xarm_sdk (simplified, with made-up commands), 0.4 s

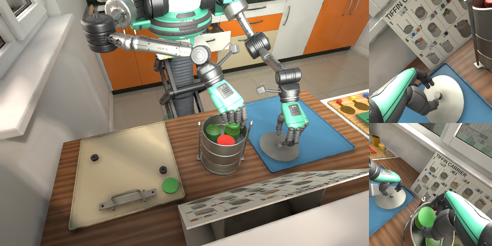R 616 -41 192, -2 20 -98, 98 19 2, 35, tips 15 12 125, 15 81 126, 6 44 72, -10 40 64, -22 39 58. L 661 158 60, 1 0 -100, -98 18 -1, 35, tips 15 -22 124, 23 -72 125, 7 -72 126, -10 -40 66, -21 -39 59. Base. Camera 987 -325 624, -68 22 -70, 35 94 -5
right.set_servo_cartesian([615.6, -41.1, 192.4, 179.0, -11.5, 101.1])
right.set_gripper_position(309)
right.move_thumb(15.2, 12.2, 124.5)
right.move_index(15.2, 80.7, 125.8)
right.move_middle(5.9, 43.5, 71.7)
right.move_ring(-9.8, 40.3, 63.6)
right.move_little(-21.7, 39.1, 57.8)
left.set_servo_cartesian([660.5, 158.2, 60.2, -179.4, -0.2, -100.2])
left.set_gripper_position(312)
left.move_thumb(15.1, -21.8, 124.2)
left.move_index(23.4, -72.0, 125.5)
left.move_middle(6.6, -72.2, 125.5)
left.move_ring(-9.6, -40.1, 65.8)
left.move_little(-21.3, -38.9, 59.1)
base.move(0.0, 0.0, 0.0)

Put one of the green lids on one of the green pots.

right.set_servo_cartesian([615.3, -40.0, 174.1, 179.0, -11.5, 101.1])
right.set_gripper_position(284)
right.move_thumb(15.4, 14.0, 124.4)
right.move_index(15.4, 79.6, 125.8)
right.move_middle(5.8, 43.5, 72.3)
right.move_ring(-9.9, 40.4, 64.0)
right.move_little(-21.5, 39.1, 57.7)
left.set_gripper_position(314)
left.move_thumb(15.2, -21.6, 124.2)
left.move_index(23.4, -72.0, 125.4)
left.move_ring(-9.7, -40.1, 65.9)
left.move_little(-21.1, -38.9, 59.1)
base.move(0.0, 0.1, 0.0)
